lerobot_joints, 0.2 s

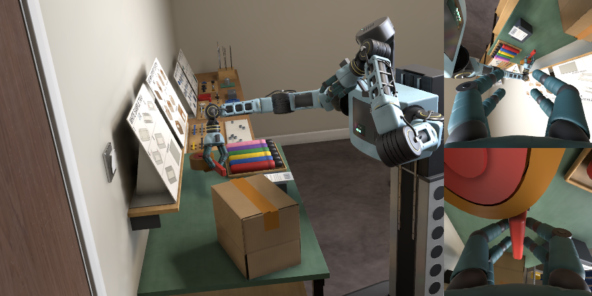R joints 61 62 -53 56 -83 86 -14, 542 -468 906, 17 38 -91, -98 -1 -19, 16, tips 18 -15 131, 19 17 130, -19 15 129, -19 -17 131. L joints 96 35 -33 128 112 -89 -59, 270 12 1273, 21 -72 -67, 96 28 0, 43, tips 19 30 131, 19 -29 131, -19 -30 131, -19 30 131. Torso joints 675. Base. Camera 1138 1402 1756, -30 -88 -37, -93 36 -11
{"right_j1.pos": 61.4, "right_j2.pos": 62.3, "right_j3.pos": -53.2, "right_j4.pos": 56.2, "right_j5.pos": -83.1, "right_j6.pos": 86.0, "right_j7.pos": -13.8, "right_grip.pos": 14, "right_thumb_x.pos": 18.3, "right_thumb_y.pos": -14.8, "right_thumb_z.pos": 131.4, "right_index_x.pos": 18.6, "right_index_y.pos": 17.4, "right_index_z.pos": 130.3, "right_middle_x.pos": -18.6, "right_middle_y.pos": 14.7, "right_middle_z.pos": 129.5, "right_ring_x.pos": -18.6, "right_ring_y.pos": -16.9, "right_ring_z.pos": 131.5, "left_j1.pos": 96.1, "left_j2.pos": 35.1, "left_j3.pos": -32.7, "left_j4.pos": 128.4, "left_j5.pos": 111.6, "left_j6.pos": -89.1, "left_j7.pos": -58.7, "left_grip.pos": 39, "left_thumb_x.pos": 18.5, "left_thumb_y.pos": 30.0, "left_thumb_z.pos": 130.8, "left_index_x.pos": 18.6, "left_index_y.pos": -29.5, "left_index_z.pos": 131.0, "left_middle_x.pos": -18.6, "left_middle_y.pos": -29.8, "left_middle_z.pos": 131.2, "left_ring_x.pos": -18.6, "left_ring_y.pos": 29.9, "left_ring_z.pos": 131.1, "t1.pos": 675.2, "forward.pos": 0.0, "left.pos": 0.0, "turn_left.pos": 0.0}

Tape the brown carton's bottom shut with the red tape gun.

{"right_j1.pos": 61.4, "right_j2.pos": 62.7, "right_j3.pos": -53.3, "right_j4.pos": 57.4, "right_j5.pos": -83.4, "right_j6.pos": 85.7, "right_j7.pos": -13.1, "right_grip.pos": 1, "right_thumb_x.pos": 18.3, "right_thumb_y.pos": 5.2, "right_thumb_z.pos": 121.4, "right_index_x.pos": 19.6, "right_index_y.pos": -12.6, "right_index_z.pos": 113.3, "right_middle_x.pos": -17.6, "right_middle_y.pos": -16.3, "right_middle_z.pos": 111.4, "right_ring_x.pos": -17.6, "right_ring_y.pos": 16.1, "right_ring_z.pos": 112.5, "left_j1.pos": 95.9, "left_j2.pos": 35.3, "left_j3.pos": -32.4, "left_j4.pos": 128.6, "left_j5.pos": 111.7, "left_j6.pos": -89.1, "left_j7.pos": -58.8, "left_grip.pos": 39, "left_thumb_x.pos": 18.5, "left_thumb_y.pos": 29.5, "left_thumb_z.pos": 131.0, "left_index_x.pos": 18.6, "left_index_y.pos": -29.8, "left_index_z.pos": 131.0, "left_middle_x.pos": -18.6, "left_middle_y.pos": -29.6, "left_middle_z.pos": 131.3, "left_ring_x.pos": -18.6, "left_ring_y.pos": 29.7, "left_ring_z.pos": 131.2, "t1.pos": 675.4, "forward.pos": -9.7, "left.pos": -54.3, "turn_left.pos": 0.3}
